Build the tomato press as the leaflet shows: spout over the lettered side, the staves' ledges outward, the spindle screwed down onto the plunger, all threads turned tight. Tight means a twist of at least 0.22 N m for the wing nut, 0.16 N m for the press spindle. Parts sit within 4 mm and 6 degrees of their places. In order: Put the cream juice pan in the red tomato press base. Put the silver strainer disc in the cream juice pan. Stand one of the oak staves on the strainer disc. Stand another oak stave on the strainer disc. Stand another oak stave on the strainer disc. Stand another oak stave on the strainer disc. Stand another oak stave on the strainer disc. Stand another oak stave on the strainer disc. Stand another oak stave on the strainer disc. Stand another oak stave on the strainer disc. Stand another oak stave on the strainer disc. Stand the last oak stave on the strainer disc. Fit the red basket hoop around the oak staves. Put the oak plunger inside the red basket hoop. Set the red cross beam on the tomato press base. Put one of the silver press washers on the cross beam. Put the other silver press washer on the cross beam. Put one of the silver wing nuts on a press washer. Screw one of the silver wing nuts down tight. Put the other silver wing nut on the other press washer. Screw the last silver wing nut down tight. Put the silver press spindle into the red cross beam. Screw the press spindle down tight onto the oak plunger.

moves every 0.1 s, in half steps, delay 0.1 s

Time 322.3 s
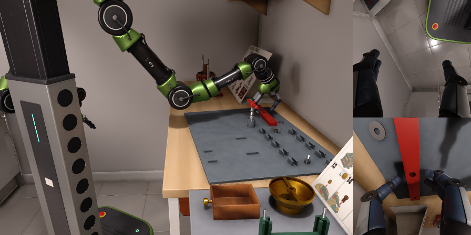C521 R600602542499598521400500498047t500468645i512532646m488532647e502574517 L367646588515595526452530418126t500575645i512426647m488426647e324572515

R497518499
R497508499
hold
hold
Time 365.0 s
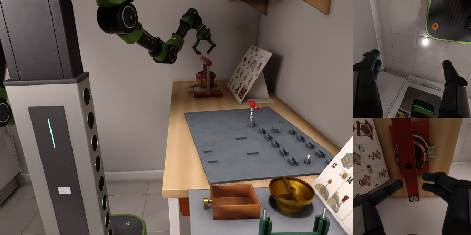C521 R542554668504600500400504497034t500474629i512526630m488525630e485542602 L335646559500595530499530405126t500575645i512426647m488426647e334572474

hold
R497498497 B500500497
B500501487
B500503472
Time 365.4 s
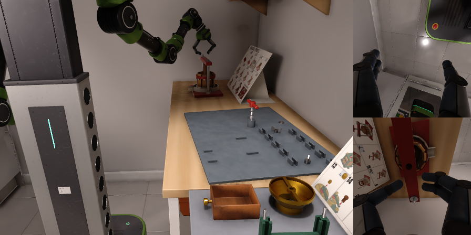C521 R542554668504600500400504498034t500474629i512526630m488525630e486542602 L335646559500595530499530405126t500575645i512426647m488426647e334572474

B501504457
B501504445
B501505436
B501506429
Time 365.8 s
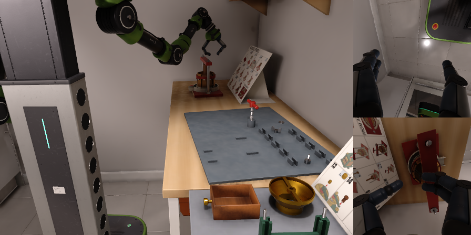C521 R561554645504600499401504512034t500474629i512526630m488525630e497542586 L340646566504595530486530406126t500575645i512426647m488426647e327572484

B501506425
B501506426
B501506430
B501506436
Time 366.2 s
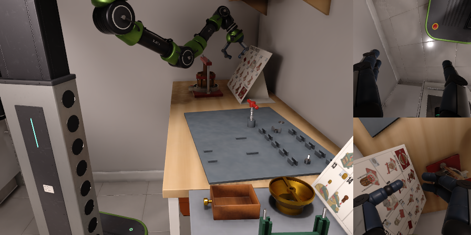C521 R583554606504600499405504532034t500474629i512526630m488525630e508542562 L351646576510595528466530411126t500575645i512426647m488426647e320572499

B501505446
B501503458
B501502472
B500501487
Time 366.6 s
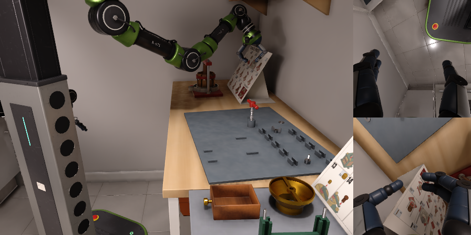C521 R593554577503600498411504546034t500474629i512526630m488525630e512542546 L359646582514595526453530417126t500575645i512426647m488426647e318572508

hold
hold
hold
hold
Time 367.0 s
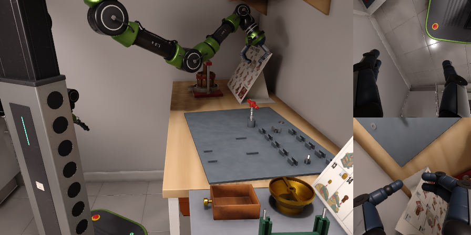C521 R594554575503600498412504547034t500474629i512526630m488525630e512542546 L360646582515595526452530417126t500575645i512426647m488426647e317572509

hold
R501508487500502500500
R507522471500504500500
R518546445500508500500
R526564422503512501500
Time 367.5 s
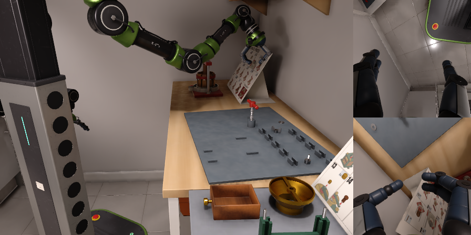C521 R595557572503600498412504548034t500474629i512526630m488525630e512544543 L360646582515595526452530417126t500575645i512426647m488426647e317572509

R533584402503514501500
R537592391503516501500
R537598387501516502500
R537598387501518502500
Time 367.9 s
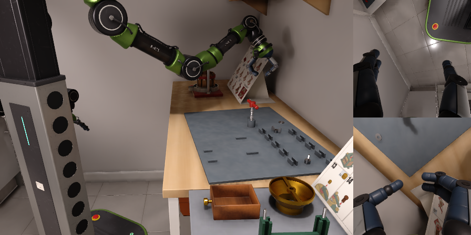C521 R600569558502600499416503554034t500474629i512526630m488525630e513550536 L360646582515595526452530417126t500575645i512426647m488426647e317572509

R537596387501518502500
R535596388501518502500
R534592390502516499500
R529584399502514499500
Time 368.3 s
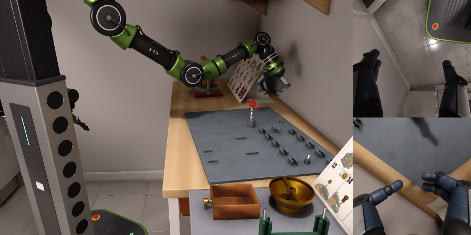C521 R608589536500600499423500564034t500474629i512526630m488525630e514554523 L360646582515595526452530417126t500575645i512426647m488426647e318572509

R523566421502510499500
R514546444500508500500
R507524471
hold
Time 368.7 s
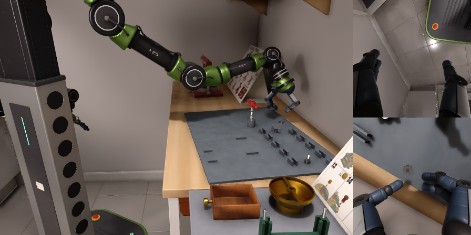C521 R612599524500600500427499568034t500474629i512526630m488525630e515554518 L360646582515595526452530417126t500575645i512426647m488426647e318572509

hold
hold
hold
hold
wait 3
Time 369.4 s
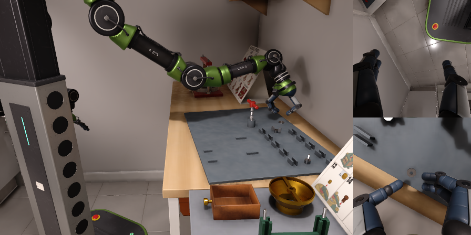C521 R612601523500600500428500569034t500474629i512526630m488525630e515554518 L360646582515595526452530417126t500575645i512426647m488426647e318572509

R497510497
R497522497
R497538497
R497546497
R497542499
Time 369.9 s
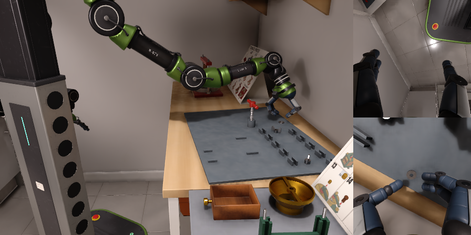C521 R612604522500600500428500569034t500474629i512526630m488525630e515554518 L360646582515595526452530417126t500575645i512426647m488426647e318572509

R497530499
R497514499
hold
hold
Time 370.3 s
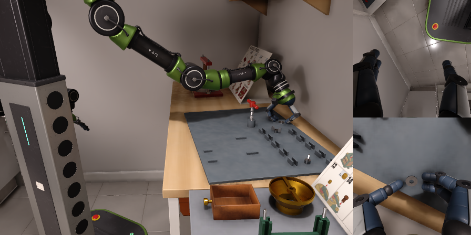C521 R612610522500600500428500569034t500475629i512526630m488525630e515555518 L360646582515595526452530417126t500575645i512426647m488426647e318572509

Rt500503500i500496500m500496500
Rt500504500m500495500
Ri500495500
Rt500504501i500495501m500495501
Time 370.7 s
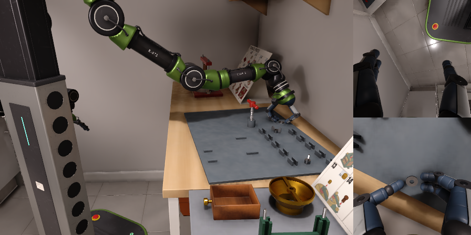C521 R612610522500600500428500569027t500478629i512522630m488521630e515555518 L360646582515595526452530417126t500575645i512426647m488426647e318572509

Rt500504501m500495501
Rt500504501i500495500m500495500
Rt500504501i500495500m500494500
Rt500505501i500495500m500494500
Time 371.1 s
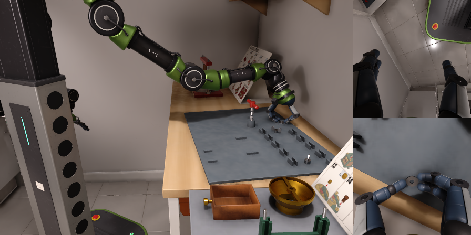C521 R612610522500600500428500569018t500481629i512517631m488517631e515555518 L360646582515595526452530417126t500575645i512426647m488426647e318572509

Rt500505500i500495500m500495500
Rt500500501i500495500m500499500
Rt500499500i500495500
Rt500501500i500499500m500498499
Rt500503499i500498498m500497498
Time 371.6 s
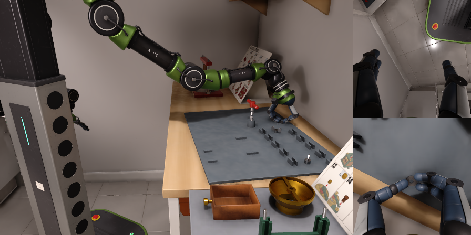C521 R612610522500600500428500569011t500485629i512512631m488514631e515555518 L360646582515595526452530417126t500575645i512426647m488426647e317572509

Rt500504499m500496498
hold
R497498499i500497498
R498494501
R498484501
R497474499
R497470499
